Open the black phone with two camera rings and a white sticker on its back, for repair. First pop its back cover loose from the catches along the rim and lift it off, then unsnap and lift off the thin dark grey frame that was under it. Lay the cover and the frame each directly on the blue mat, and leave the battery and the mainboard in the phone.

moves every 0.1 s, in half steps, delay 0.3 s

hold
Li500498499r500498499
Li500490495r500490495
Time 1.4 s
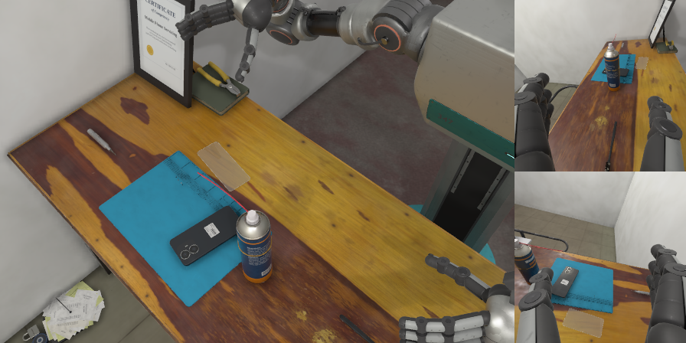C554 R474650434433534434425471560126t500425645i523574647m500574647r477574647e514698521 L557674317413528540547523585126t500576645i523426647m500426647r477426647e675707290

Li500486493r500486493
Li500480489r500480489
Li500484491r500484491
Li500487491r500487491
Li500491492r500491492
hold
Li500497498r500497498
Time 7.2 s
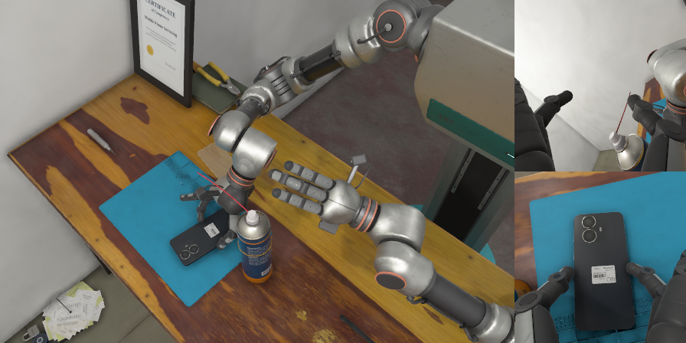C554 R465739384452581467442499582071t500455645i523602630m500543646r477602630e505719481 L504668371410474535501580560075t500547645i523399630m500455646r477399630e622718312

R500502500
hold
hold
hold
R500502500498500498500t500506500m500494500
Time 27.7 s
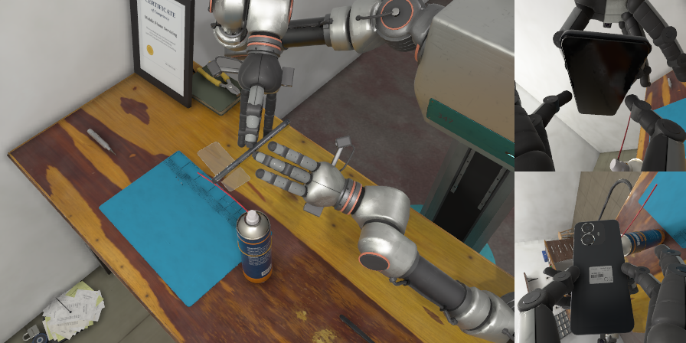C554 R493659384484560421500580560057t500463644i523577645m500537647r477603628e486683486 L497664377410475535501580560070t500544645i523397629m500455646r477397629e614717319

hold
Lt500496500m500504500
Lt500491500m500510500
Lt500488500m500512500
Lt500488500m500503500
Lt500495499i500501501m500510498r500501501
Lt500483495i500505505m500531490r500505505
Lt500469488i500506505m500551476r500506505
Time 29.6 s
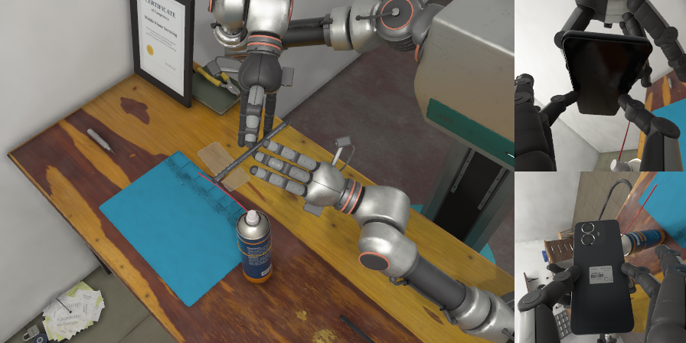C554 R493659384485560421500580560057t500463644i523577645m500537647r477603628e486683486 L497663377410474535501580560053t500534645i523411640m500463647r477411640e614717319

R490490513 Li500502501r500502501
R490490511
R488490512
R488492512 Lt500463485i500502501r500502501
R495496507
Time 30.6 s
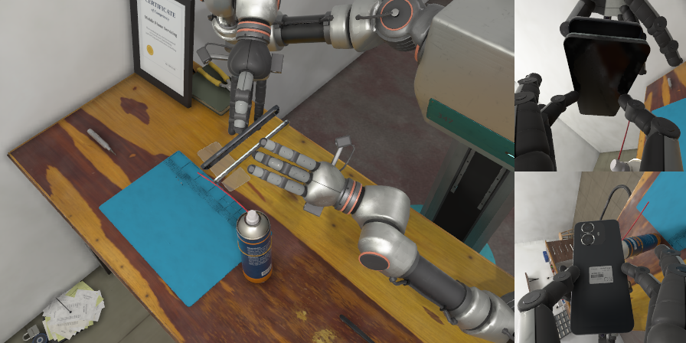C554 R488655388485559421500580560057t500462644i523577645m500536647r477603628e486682489 L497664377410475535501580560053t500534645i523418644m500463647r477418644e614717319

R465494529503498505500
R452502535505498507500
R439516539508496511500e517506537
R431532542510494516500e521514536
R427548537511494518500
R428558531513494520500
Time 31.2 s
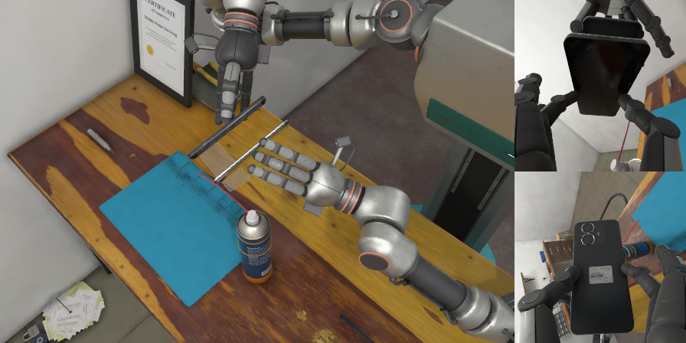C554 R481654395483561422496578562057t500462644i523577645m500536647r477603628e488681495 L497664377410475535501580560053t500534645i523418644m500463647r477418644e614717319

R434568524517492523500
R438574519519490523500
R443578514520488525500
R448582506520488525500
R455582501520488525500e508518499
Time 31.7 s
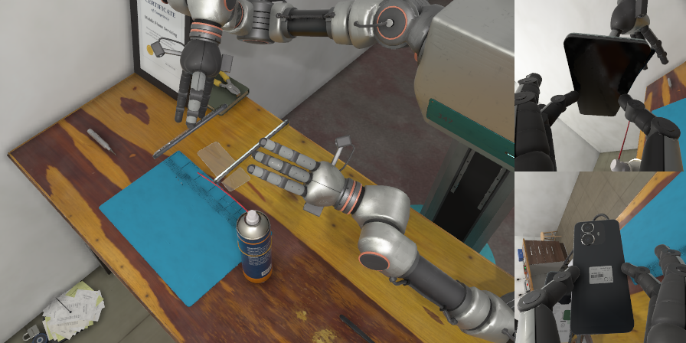C554 R459670405477567429476566571057t500462644i523577645m500536647r477603628e495687504 L497664377410475535501580560053t500534645i523418644m500463647r477418644e614717319

R460582496523488524500
R467582491523488524500
R472584488523486524500
R476588482523486522500
R479590477523486520500e498526475
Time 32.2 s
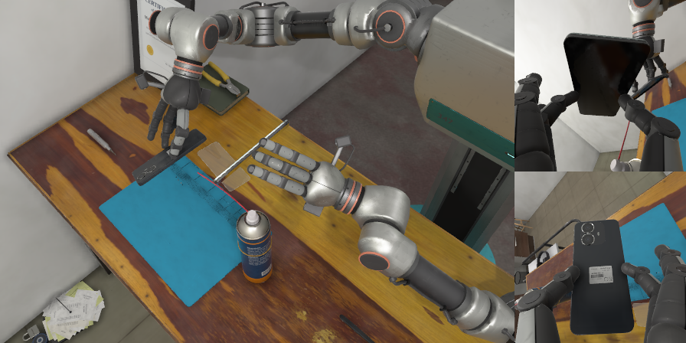C554 R447691406470573439455546577057t500462644i523577645m500536647r477603628e497690505 L497664377410475535501580560053t500534645i523418644m500463647r477418644e614717319

R484592471523486520500e499532469
R491592468522486517500e499532467
R499586467520488515500e501530468
R505576470516490513500e503528470
R505562481513492510500
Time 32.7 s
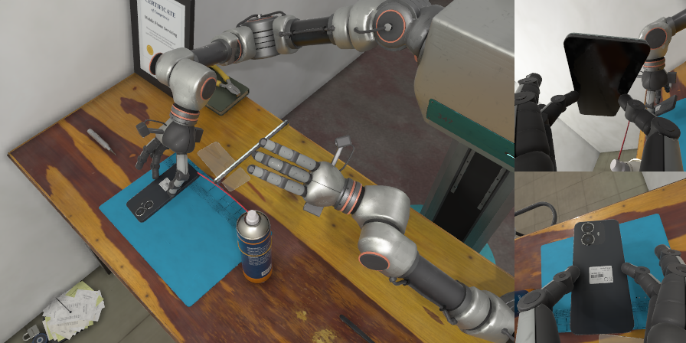C554 R440716400462579451438518576057t500462644i523577645m500536647r477603628e497696500 L497664377410475535501580560053t500534645i523418644m500463647r477418644e614717319

R503548490507496505500
R500534498
R500524500
R502512500500500500500
hold
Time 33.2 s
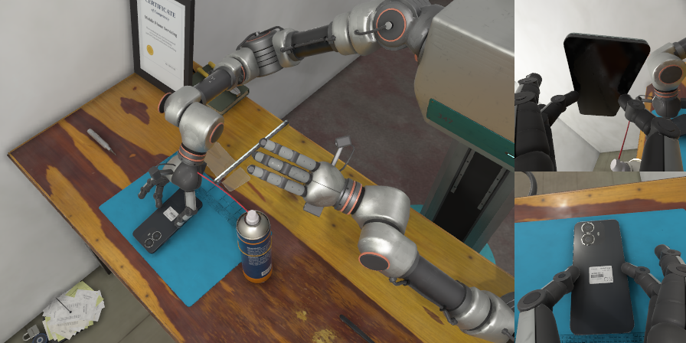C554 R440735394458581459430500572057t500462644i523577645m500536647r477603628e498703494 L497664377410475535501580560053t500534645i523418644m500463647r477418644e614717319

R500502500
hold
Rt500529491m500455482
Rt500510498m500483497
R500500500t500499500m500501500
Rt500498500m500502500
Rt500497500m500503500
Rt500497500m500504500
R500496500t500494500i500506497m500507500
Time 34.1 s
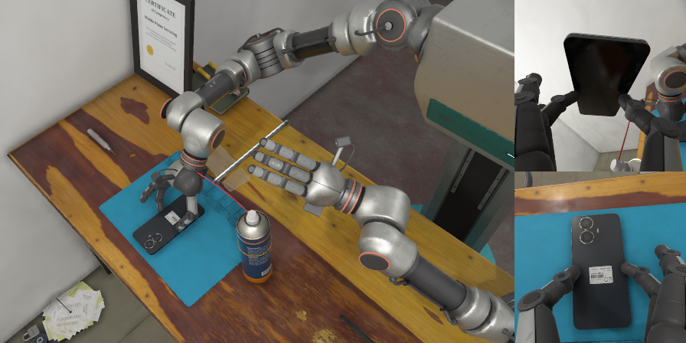C554 R440738394458581459430500572057t500462644i523577645m500537647r477603628e498704494 L497664377410475535501580560053t500534645i523418644m500463647r477418644e614717319

R500484500i500515492m500507500r500500501
R500470502498500498500i500517491m500504500
R498454512493504493500i500514492m500501500
R497438522488506488500i500512491
R498424528482508485500t500499501i500508493e498476526
